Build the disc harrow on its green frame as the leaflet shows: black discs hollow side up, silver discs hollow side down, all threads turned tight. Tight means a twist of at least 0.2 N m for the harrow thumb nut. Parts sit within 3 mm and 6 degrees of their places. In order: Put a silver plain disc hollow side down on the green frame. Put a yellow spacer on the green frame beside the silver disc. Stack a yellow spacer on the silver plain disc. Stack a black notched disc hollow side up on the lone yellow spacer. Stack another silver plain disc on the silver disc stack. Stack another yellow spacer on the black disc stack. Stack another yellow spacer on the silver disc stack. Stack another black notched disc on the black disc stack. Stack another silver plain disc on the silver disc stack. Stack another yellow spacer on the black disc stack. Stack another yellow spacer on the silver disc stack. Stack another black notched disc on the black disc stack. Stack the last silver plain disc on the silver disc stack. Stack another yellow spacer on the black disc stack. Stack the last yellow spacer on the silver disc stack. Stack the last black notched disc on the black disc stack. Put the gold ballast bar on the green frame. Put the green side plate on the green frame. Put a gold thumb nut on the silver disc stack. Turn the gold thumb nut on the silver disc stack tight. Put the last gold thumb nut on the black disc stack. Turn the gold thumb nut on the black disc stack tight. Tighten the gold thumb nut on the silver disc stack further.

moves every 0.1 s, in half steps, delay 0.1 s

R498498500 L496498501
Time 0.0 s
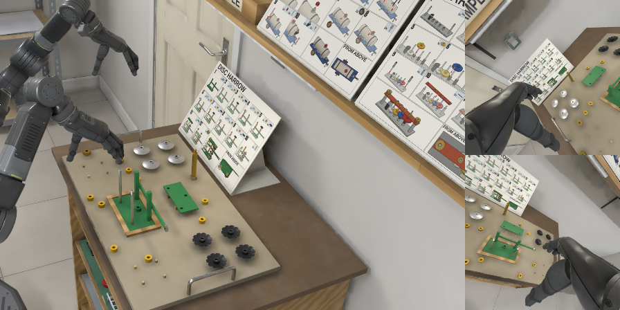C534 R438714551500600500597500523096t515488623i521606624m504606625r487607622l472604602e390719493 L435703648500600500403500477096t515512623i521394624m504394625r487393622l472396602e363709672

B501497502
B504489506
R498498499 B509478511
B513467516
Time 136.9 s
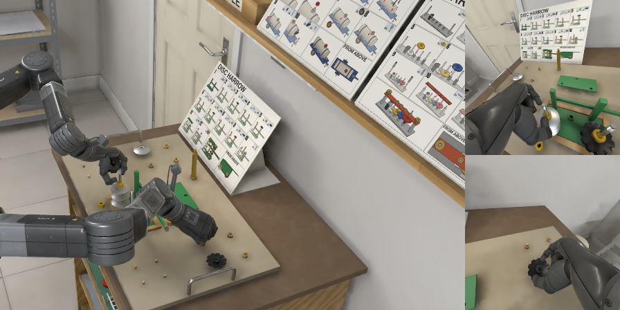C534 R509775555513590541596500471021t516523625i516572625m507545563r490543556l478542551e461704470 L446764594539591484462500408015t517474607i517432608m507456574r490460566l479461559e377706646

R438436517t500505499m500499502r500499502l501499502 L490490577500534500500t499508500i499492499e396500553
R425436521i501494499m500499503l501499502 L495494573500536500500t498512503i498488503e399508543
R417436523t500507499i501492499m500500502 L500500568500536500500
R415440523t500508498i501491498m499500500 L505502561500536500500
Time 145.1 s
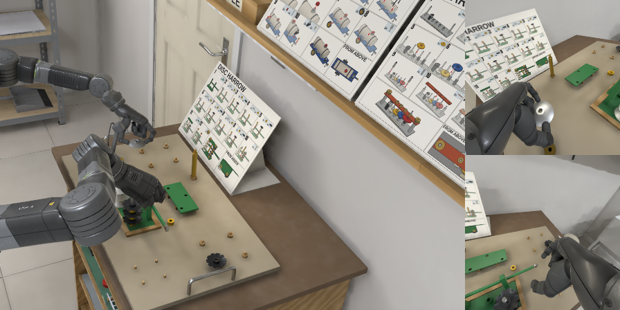C534 R474744551513591540596500471034t515513624i515580625m507544574r490540566l478539559e454686462 L452765643510591460403500477030t516483608i516422608m507455563r490458556l478459551e345713660

R570504452e492524450 L491468440498462500500e498456490
R562510460e495522462 L494470442498464500500e509462494
R554516468 L494472442500462500500e520468489
R545520472 L493472440500462500500
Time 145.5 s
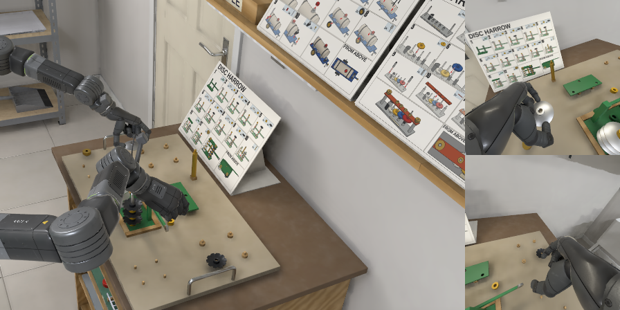C534 R489745541513591540596500471034t515513624i515580625m507544574r490540566l478539559e452691451 L450759630521591463413500451030t516483608i516422608m507455563r490458556l478459551e344702659

R532520480 L493472440498462500500
R521516486 L493470440500462500500
R511516493 L491474436500464500500
R503512497 L490474434500464500500
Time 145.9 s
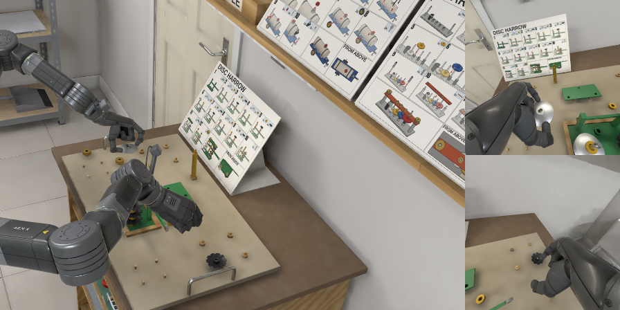C534 R497749537513591540596500471034t515513624i515580625m507544574r490540566l478539559e452695448 L449754617530591471430500429030t516483608i516422608m507455563r490458556l478459551e351697656

R500506498 L491476432500466500500
L491478430498468500500e569458452
L492482434498472500500e566462449
L491488440500476500500
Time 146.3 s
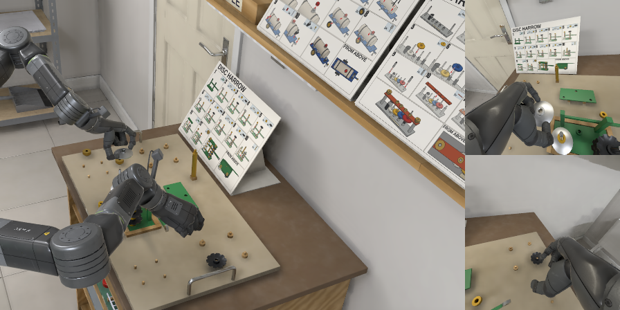C534 R498752536513591540596499471034t515513624i515580625m507544574r490540566l478539559e452696447 L448749603537590479450500413030t516483608i516422608m507455563r490458556l478459551e365689648

L492500452500484500500
L495508464500492500500
L496514483
L497512495
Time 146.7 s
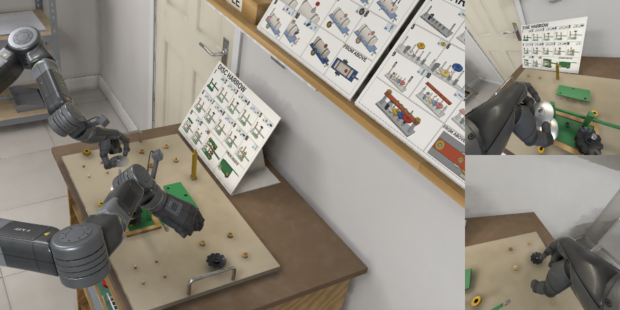C534 R498752536513591540596499471034t515513624i515580625m507544574r490540566l478539559e452696448 L447748593540590484462501408030t516483608i516422608m507455563r490458556l478459551e375686639

hold
L498502500
L498500500
hold
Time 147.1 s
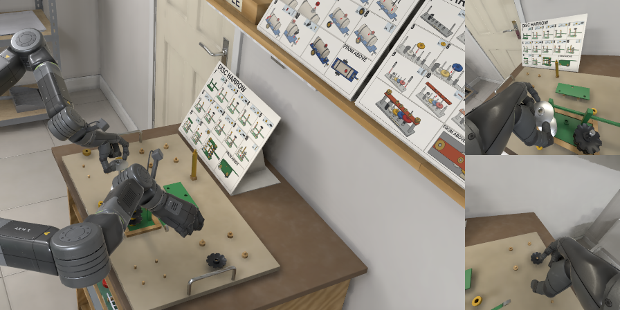C534 R498751536513591540596499471034t515513624i515580625m507544574r490540566l478539559e452696448 L447750592539590484462500408030t516483608i516422608m507455563r490458556l478459551e376687639

L498498500500498500500
hold
hold
hold
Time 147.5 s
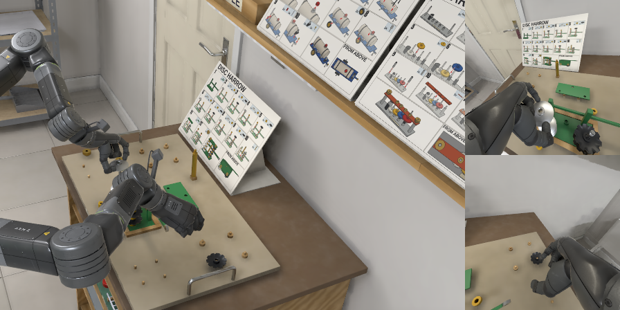C534 R498751536513590541596499471034t515513624i515580625m507544574r490540566l478539559e452696448 L447751592540591484463500407030t516483608i516422608m507455563r490458556l478459551e377687639

L496498501
hold
R497496503 L495500503
R497496505
L497498503
R496498501
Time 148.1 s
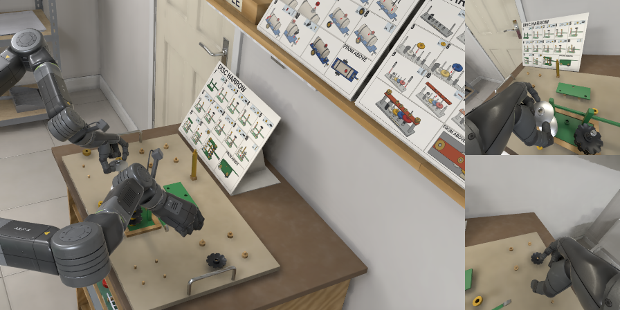C534 R498751537513590541596499471034t515513624i515580625m507544574r490540566l478539559e452696448 L447751592539591484463500407030t516483608i516422608m507455563r490458556l478459551e376687639

hold
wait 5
L500502500
L502504500
L502504500
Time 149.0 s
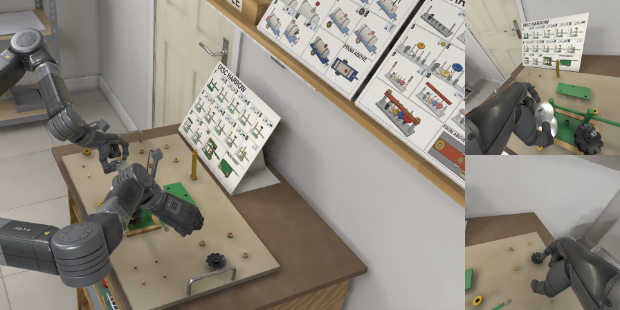C534 R498751537513590540596499471034t515513624i515580625m507544574r490540566l478539559e452696448 L447751592539591484463500407030t516483608i516422608m507455563r490458556l478459551e376687639

L500504500
L498506500
L498508500
L498510500
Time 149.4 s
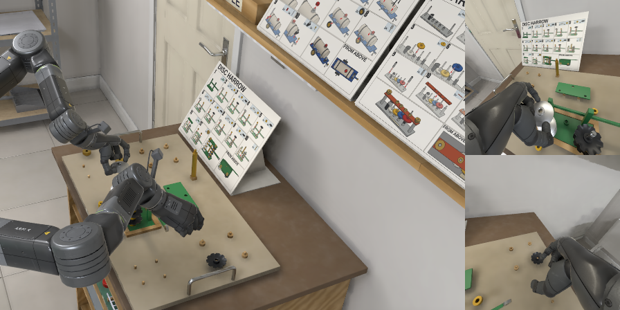C534 R498751537513590540596499471034t515513624i515580625m507544574r490540566l478539559e452696448 L447753592539591484463500407030t516483608i516422608m507455563r490458556l478459551e377688639

L498512500
L498520500
L496528501e508508498
L496534501e510516500
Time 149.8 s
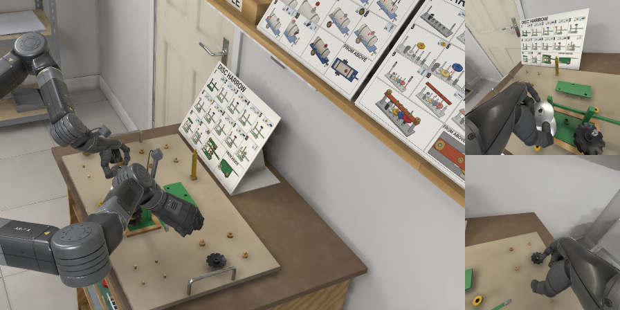C534 R498751537513590541596499471034t515513624i515580625m507544574r490540566l478539559e452696448 L448756592539591484463500407030t516483608i516422608m507455563r490458556l478459551e379690639

L498534500e512520499
L498530500
L498520500t499495498i501506498r500499500
L496508501t499498500i500502500
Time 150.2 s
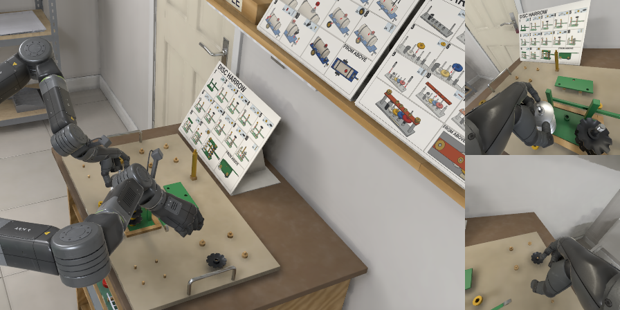C534 R498752537513591540596499471034t515513624i515580625m507544574r490540566l478539559e452696448 L448764592539591484463500407030t516483608i516422608m507455563r490458556l478459551e381694639

L496502501t500501500i500500501r500501500
Lt500502500i499499502r500501500
Lt500503501i499498504
Lt499504503i499498503m500501504r500501502l500501502
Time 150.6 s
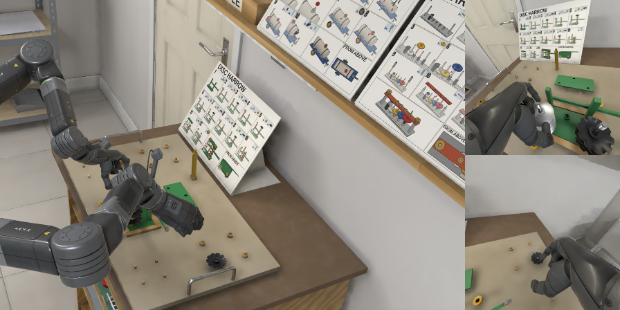C534 R498751537513590541596499471034t515513624i515580625m507544574r490540566l478539559e452696448 L447765592540591484463500407031t516484608i516422609m507455563r490458556l478459551e381695639

Li500499501m500502507r500501506l500501503
L498494500m500502507
L498490500i500499499m500500506l501501505
Lm500499504r500500502
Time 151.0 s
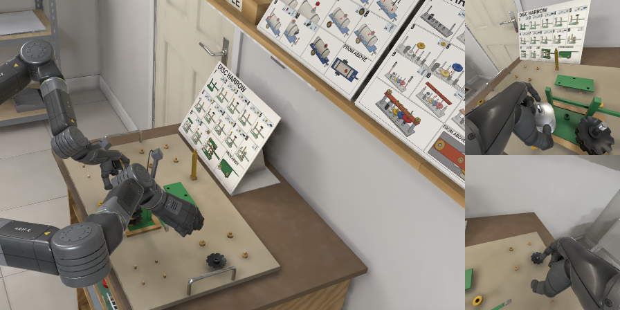C534 R498751537513590541596499471034t515513624i515580625m507544574r490540566l478539559e452696448 L448765592539591484463500407034t515488610i515420612m507457569r490459561l478460554e381694639

Lt500499500m500499503r500500502l501501504
Lr500500502l500500502
Lr500500502
Lr500500502l500500501
hold
L496494501
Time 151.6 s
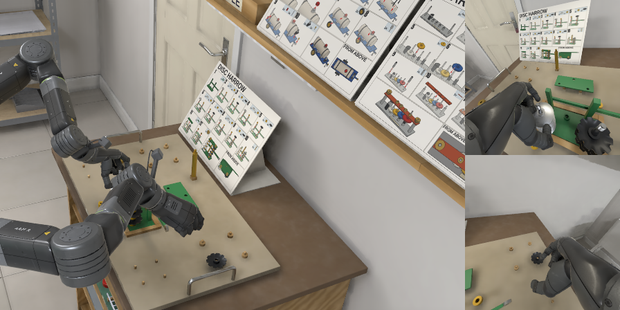C534 R498751537513590540596499471034t515513624i515580625m507544574r490540566l478539559e452696448 L448764592539591484463500407035t515487611i515419611m507456574r490459565l478461559e381694639

L496486501
L496474501
L494464501500502500500
L498456499500510500500e479474505
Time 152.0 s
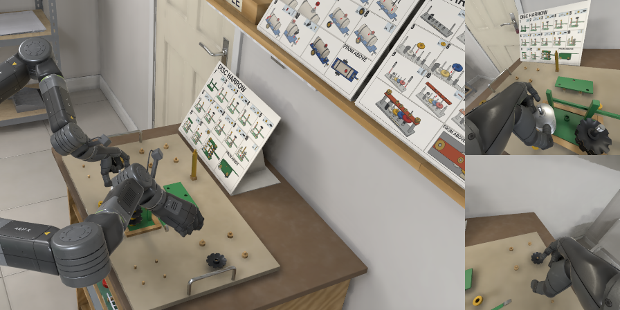C534 R498751537513590540596499471034t515513624i515580625m507544574r490540566l478539559e452696448 L447762592540590484463500407035t515487611i515419611m507456574r490459566l479461560e380693639

L509452496500520500500
L518454491500530500500
L522464490500534500500
L524468490500536500500
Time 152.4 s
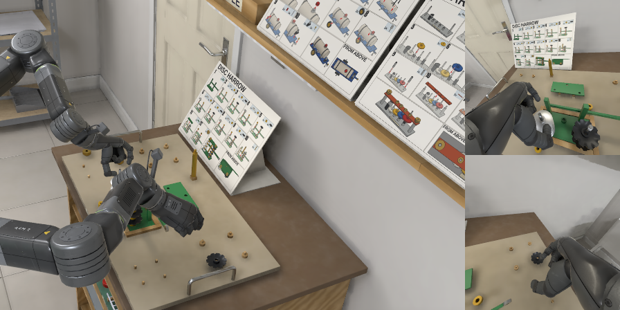C534 R498751537513590541596499471034t515513624i515580625m507544574r490540566l478539559e452696448 L449752591537591479450500413035t515487611i515419611m507456574r490459566l479461560e375688641

L526470489500536500500
L526474489500536498500e484498510
L526478487498536499500
L526480489500536500500
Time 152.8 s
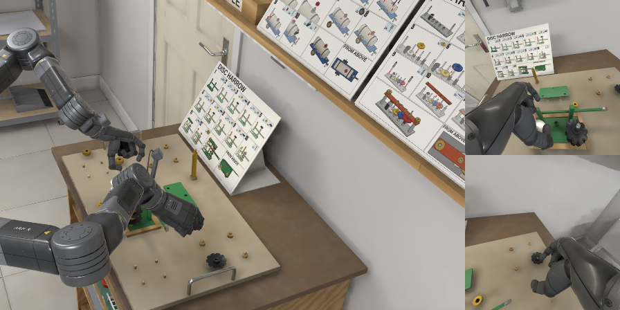C534 R498751537513591540596499471034t515513624i515580625m507544574r490540566l478539559e452696448 L455746588530591470429500430035t515487611i515419611m507456574r490459566l479461560e372688643

L526482489500536500500
L524486488500534500500
L524488488500534498500
L526486487500536498500
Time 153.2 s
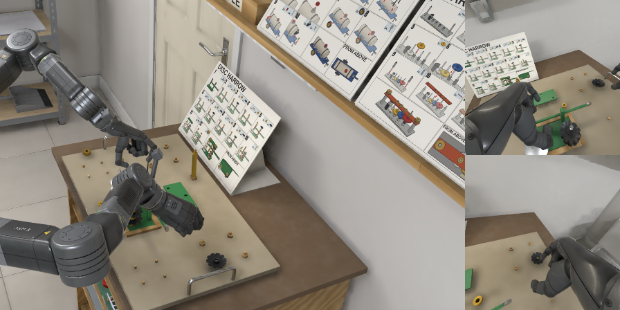C534 R498751537513590540596499471034t515513624i515580625m507544574r490540566l478539559e452696448 L461743585520591464413500451035t515487611i515419611m507456574r490459566l479461560e371690644

L526488489500536500500e512510497
R498488500t500506500i500494500 L528490489500536500500
R498472499t500511500i500489500 L528492487500536498500
R484454500t500504500i500496500 L528498487500536498500
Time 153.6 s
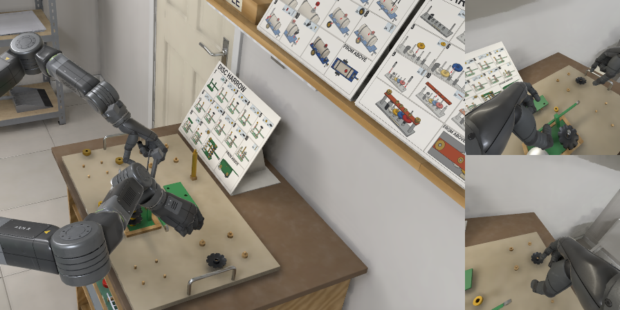C534 R498751537513590541596499471032t515514624i515579626m507544574r490540566l478539559e452695448 L467741582510591459403500476035t515487611i515419611m507456574r490459566l479461560e374693643

R461438501500502500500i500499500 L528498489500536500500
R440442515500504500500t500503500i500497500 L528500489500536500500
R424460535500508500500t500503500i500496500 L526502487500536498500
R416480554500512500500t500504500e507456570 L528508487500536498500
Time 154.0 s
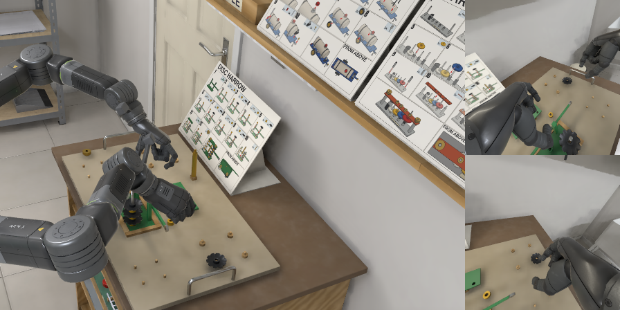C534 R491740537514590541595499469024t515520624i515573626m507544574r490540566l478539559e450690448 L473741579498591458400499503035t515487611i515419611m507456574r490459566l479461560e381700641

R417494564500514500500t500503499i500496499e509456588 L528512489500536500500
R419502565498516500500t501507499i501492498m500500498r500500498l501500499e509462603 L526518489500536500500
R421508565500518500500t500499500i500499500m500500501r499500500l501500500e505468612 L524520490500534498500
R421516563500518502500t500502500i500497500m499500500r500500499e500476615 L518528489501534498500
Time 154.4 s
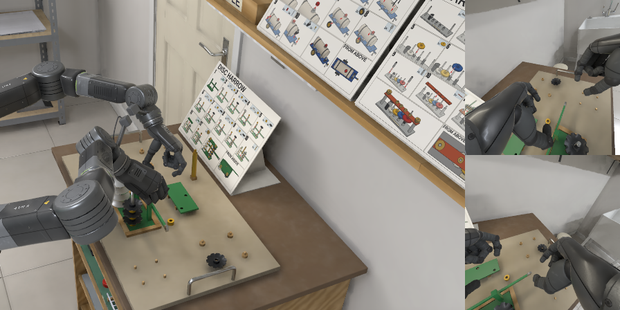C534 R476738548518590539592499461017t515524624i515568625m507544574r490540566l478539559e452681465 L479743577488591459404499527035t515487611i515419611m507456574r490459566l479461560e391709634

R421520565500518502500t499498501i499505501m500500501r500500501l500500501 L515532492501532498500
R424524566500518500500 L511532493500528500500
R426530566500518500500 L505532497500524500500
R429536563500518500500i500501500 L501530498500520500500
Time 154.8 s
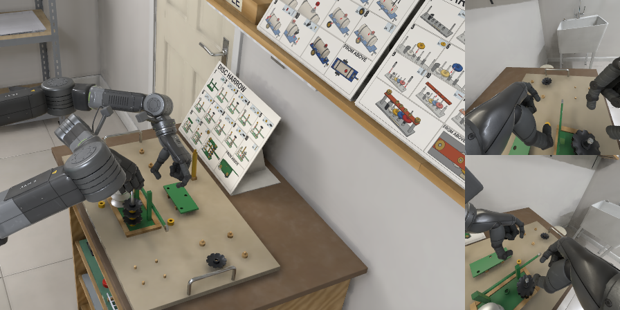C534 R458742564523590536585499447016t515525624i515568625m506544574r490540566l479539559e451678491 L483751575478591464414500551034t515487611i515419611m507456574r490459566l479461560e399716624

R431540562500518500500 L500530498500512500500
R434546559500518500500 L500524498501506498500
R436554557500516500500e471548600 L500518500
R445558551500514500500e486578584 L498512499500500500500
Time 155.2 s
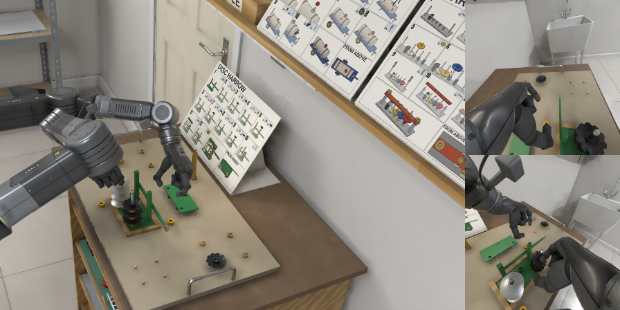C534 R444752578528590532576499435017t515524625i515569625m507544574r490540566l479539560e445682517 L483757575475591466420500560034t515487611i515419611m507456574r490459566l479461560e401720619

R455560542500512502500e494596567
R466560531502510501500e498600550
R478556520502508500500e496592536 L500496498
R484550512e499576521
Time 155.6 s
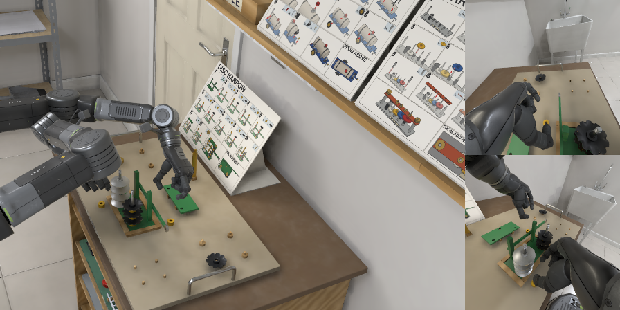C534 R434765587531591529570500428017t515524625i515569625m507544574r490540566l479539560e443701532 L483759575475591466420500560034t515487611i515419611m507456574r490459566l479461560e402721619

R491540504500502500500e500556510
R496530501e501540504
R500518498e500526502
R500510498e502514500
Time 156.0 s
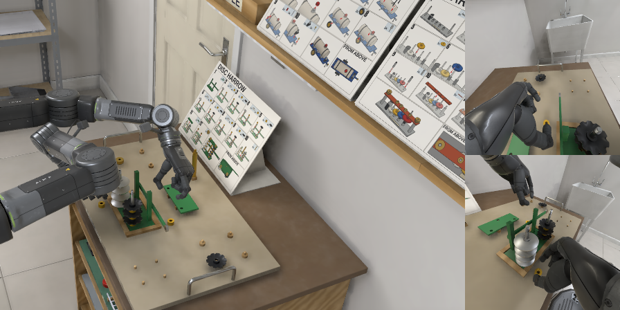C534 R432774589531591528568500426017t515524625i515569625m507544574r490540566l479539560e443714535 L483759575475591466420500560034t515487611i515419611m507456574r490459566l479461560e402721619

R500504498e502508500
R500500498
hold
hold
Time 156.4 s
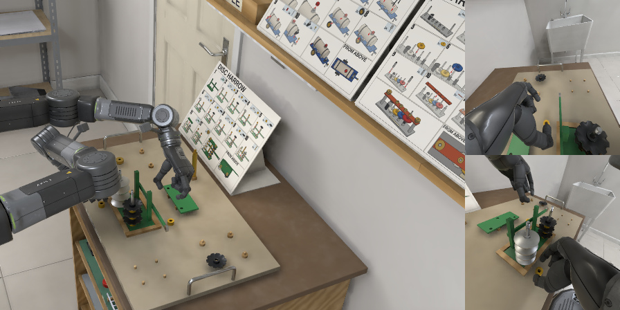C534 R432776589531591529568500427017t515524625i515569625m507544574r490540566l479539560e443716535 L483759575475591466420500560034t515487611i515419611m507456574r490459566l479461560e402721619

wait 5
R499498496 L499498496
R501498496 L501498496
hold
R500498498
hold
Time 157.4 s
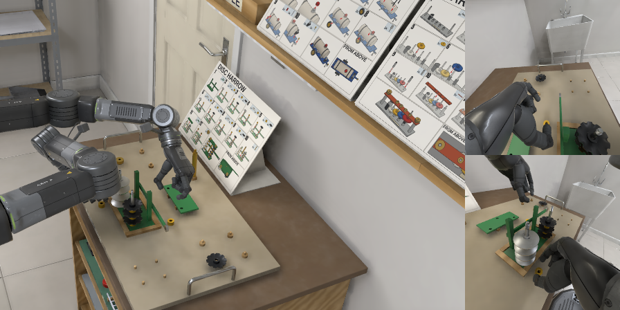C534 R432776589531591529568500427017t515524625i515569625m507544574r490540566l479539560e443716535 L484759574475591466420500560034t515487611i515419611m507456574r490459566l479461560e402721619

hold
Lt501502503i500497505
Lt502508509i499489511
Lt500516512i499481512
Lt497521509i501484508
Lt499516503
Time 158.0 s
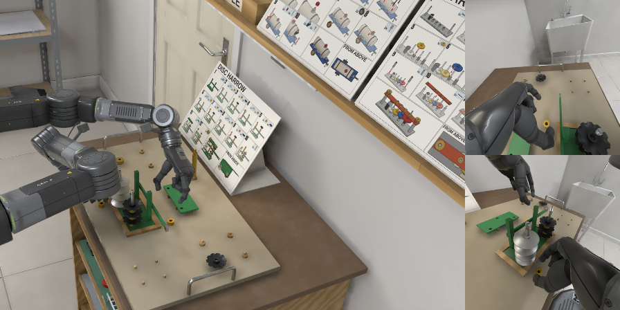C534 R432776589531591529568500427017t515524625i515569625m507544574r490540566l479539560e443716535 L484759574475591466420500560044t516492617i514410620m507456574r490459566l479461560e402721619

Lt501508500i501495499
Lt501503499i500497499
hold
hold
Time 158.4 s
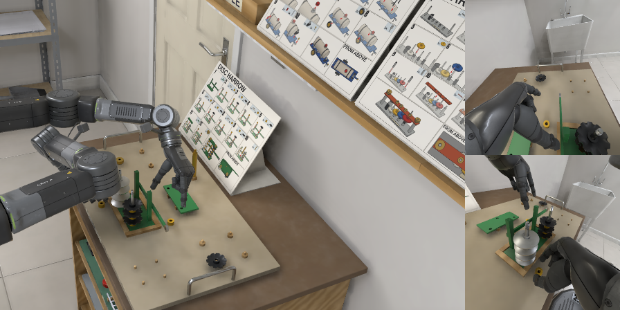C534 R432776589531591529568500427017t515524625i515569625m507544574r490540566l479539560e443716535 L484759574475591466420500560070t516511623i515396624m507456574r490459566l479461560e402721619

hold
R499506496
R499514494
R499520496
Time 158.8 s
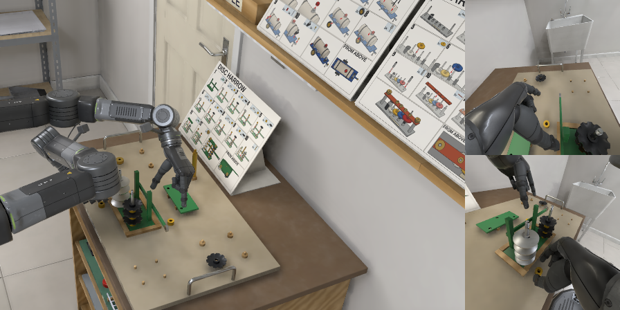C534 R432777589531591529568500427017t515524625i515569625m507544574r490540566l479539560e443716535 L484759574475591466420500560072t515512623i515394624m507456574r490459566l479461560e402721619

R497522497e500526500
R498520499e501528498
R500512498e501518498
hold
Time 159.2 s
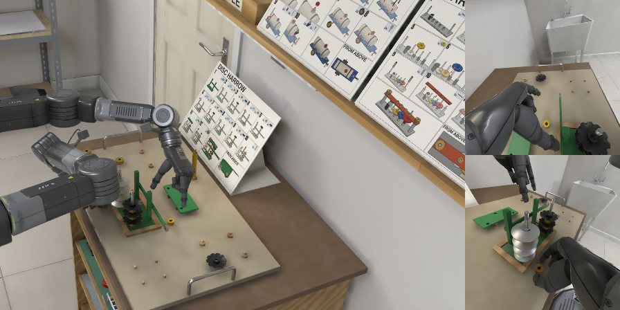C534 R432782589531591529568500427017t515524625i515569625m507544574r490540566l479539560e443721535 L484759574475591466420500560072t515512623i515394624m507456574r490459566l479461560e402721619

hold
Rt500504500i500498500
Rt500506500i500495500
Rt500506500
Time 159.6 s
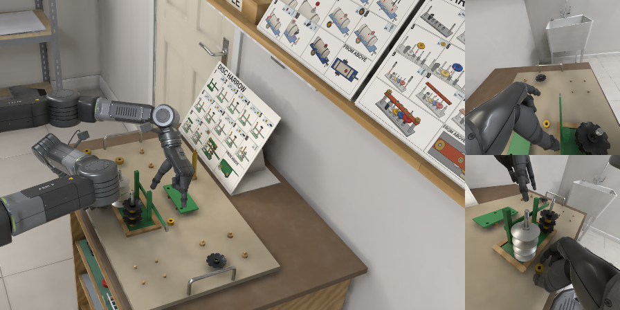C534 R432782588531591529568500427015t515526625i515568625m507544574r490540566l479539560e443721535 L484759574475591466420500560072t515512623i515394624m507456574r490459566l479461560e402721619

Rt500505500i500495500
Rt500505500i500495500
Rt500505500i500495500
Rt500502499i500498499
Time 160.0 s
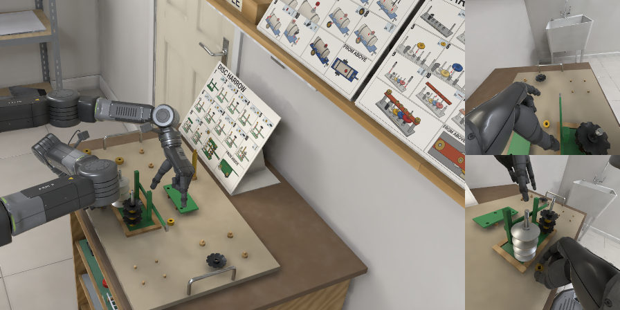C534 R432782588531591529568500427007t515532625i515563626m507544574r490540566l479539560e443721535 L484759574475591466420500560072t515512623i515394624m507456574r490459566l479461560e402721619

Rt501506498i501494498m500500499r500500499l500500499
Rt501510497i502490497m500500497r500500497l501500497
Rt501512497i502489497
Rm500500497r500500497l501501497
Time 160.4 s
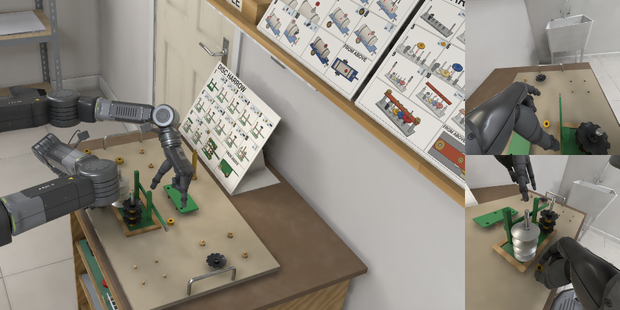C534 R432782588531591529568500427005t515533624i516562625m507544572r490540564l479539558e443721535 L484759574475591466420500560072t515512623i515394624m507456574r490459566l479461560e402721619

Rt501512496i501489496m500500497r500500497l501500497
Rm500500497l500500498
Rm500500497r500500497l500500498
hold
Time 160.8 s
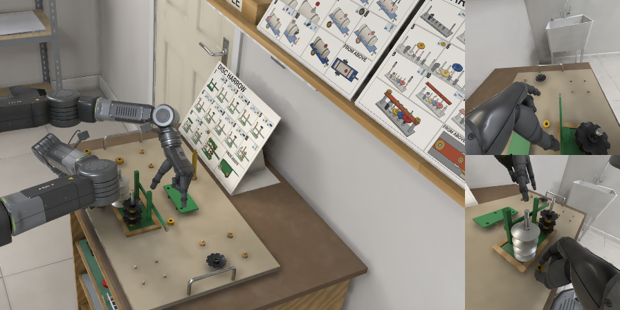C534 R432782588531591529568500427005t515533624i515562625m507544568r490540561l479539555e443721535 L484759574475591466420500560072t515512623i515394624m507456574r490459566l479461560e402721619

Ri502489497m500500497r500501497l500501498
hold
Rm500500497r500501498l500501498
hold
hold
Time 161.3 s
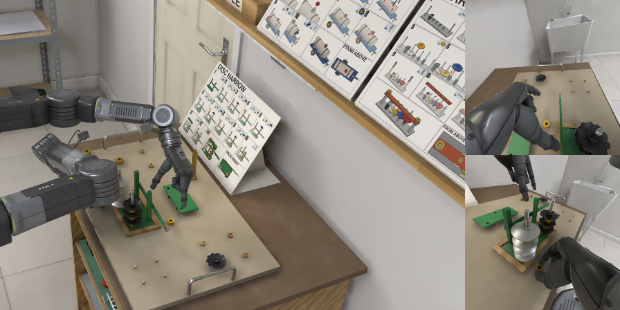C534 R432782588531591529568500427005t515534624i516562625m507544564r490541557l479541552e443721535 L484759574475591466420500560072t515512623i515394624m507456574r490459566l479461560e402721619

Rt501511497m500501499r499501499l500501499
hold
Le500490500
Rr500501499
Le500482498
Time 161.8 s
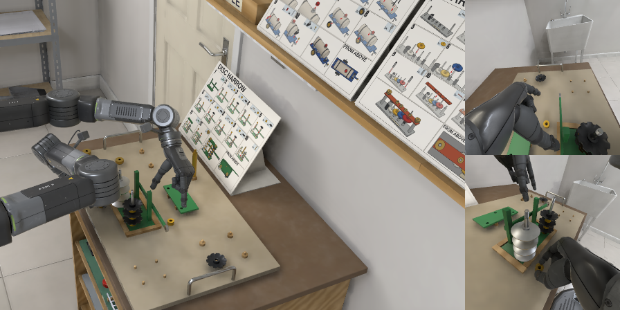C534 R432782588531591529568500427005t515533624i516562625m507545563r490542556l478542551e443722535 L484759574475591466420500560072t515512623i515394624m507456574r490459566l479461560e402720619

R500498498 L498506499t500489502i500511502
L500522500t500483502i500516502
R500496498 L500544502t500483501i500516501
R500488498 L503552503t500488500i500511500
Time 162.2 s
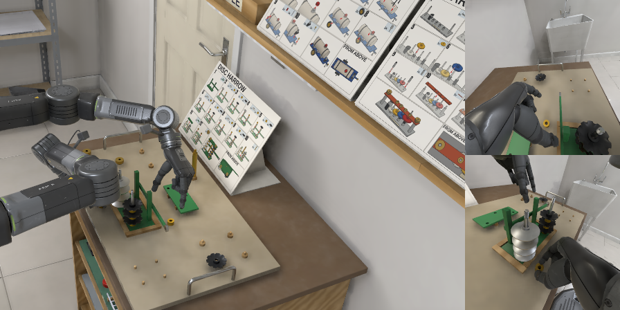C534 R432782588531591529568500427005t515533624i516562625m507545563r490543556l478542551e443721535 L484760575475591466420500560063t515506624i515401625m507456574r490459566l479461560e402719619

R498476499e500480500 L503552503t500489500i500511500
R498464499e500466500 L500544502t500486500i500512500
R501446496502498500500e504454493 L498534500t500487500i500511500
R512428489500492500500e513442478 L498522500t500490500i500510500
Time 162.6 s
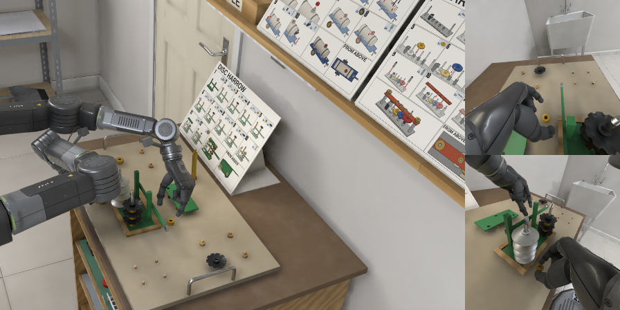C534 R432778588531591529568500427005t515533624i516562625m507545563r490543556l478542551e443717535 L485772576475591466420500560033t515486625i515420626m507456574r490459566l479461560e402726617

R526418479500482500500 L500510498t500499500i500506500
R539418468500472500500e535422432 L500504498t500498500i500504500
R550424461500468500500e530400414 Li500503499
R553432458500466500500e515386404 Lt500493499i500508499m500500499r500500498l500500498
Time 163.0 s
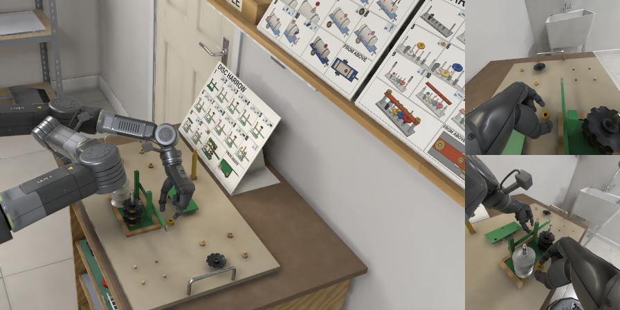C534 R437762585527590533577500436005t515533624i516562625m507545563r490543556l478542551e448703525 L485776576475591466420500560021t515479625i515430626m507456574r490459566l479461560e403727616

R552438458500466500500e511406396 L498498499t500499500i500501500m500500501r500501500l501500500
R552442458500468500500e513442396 Lt500499500i500498500r500500501
R550452461498472500500e520476398 Lt500501500r500500501l500500501
R549464465498478500500e517492411 L498498499
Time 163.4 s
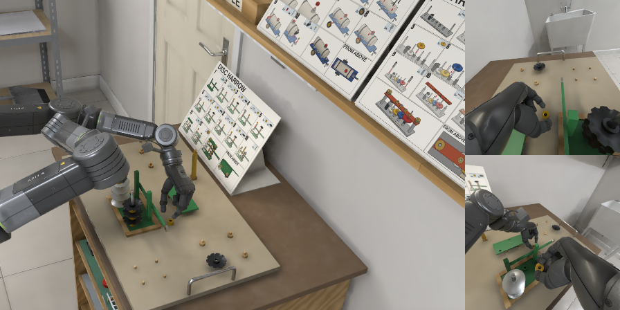C534 R447750577520590538589500455005t515533624i516562625m507545563r490543556l478542551e452683503 L485776576475591466420500560015t515475624i515434625m507456574r490460565l479461559e403728616

R540478472500484498500e514502431
R530494478501490498500e509506452
R517510486e509510471
R507512494500498500500e506510490
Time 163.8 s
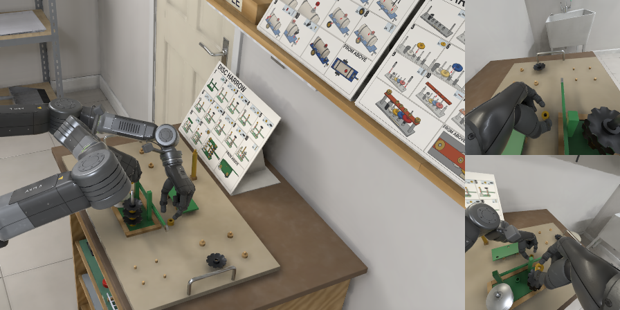C534 R457744570514590541595499469005t515533624i516562625m507545563r490543556l478542551e454683488 L485776576475591466420500560017t515475624i515431625m507456575r490460566l478461560e403728616

R500508498e504508499
R496504501
R496502501
hold
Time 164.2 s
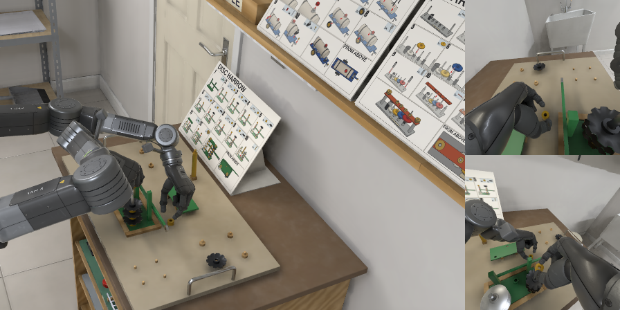C534 R458746569513590541596500470005t515533624i516562625m507545563r490543556l478542551e455684486 L485776576475591466420500560017t515475624i515431625m507456575r490460566l478461560e403727616

hold
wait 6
R496498501 L496496501
hold
hold
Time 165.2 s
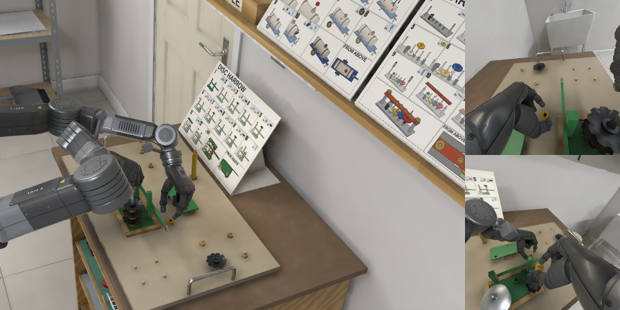C534 R458746569513590541595499470005t515533624i516562625m507545563r490543556l478542551e455684487 L485776576475591466420500560017t515475624i515431625m507456575r490460566l478461560e403727616

hold
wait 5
R498506499 L502506500
R498512499 L506514499
R498514499 L505520497
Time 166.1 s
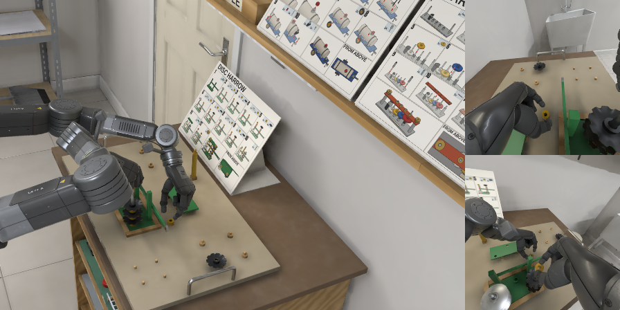C534 R458747569513590541595499470005t515533624i516562625m507545563r490543556l478542551e455685487 L485777576475591466420500560017t515475624i515431625m507456575r490460566l478461560e403728616

R498510500 L501522498
R498510500 L498518499
R498510500 L498512500t500498500i500501500
R498518500 Lt500495500i500503500
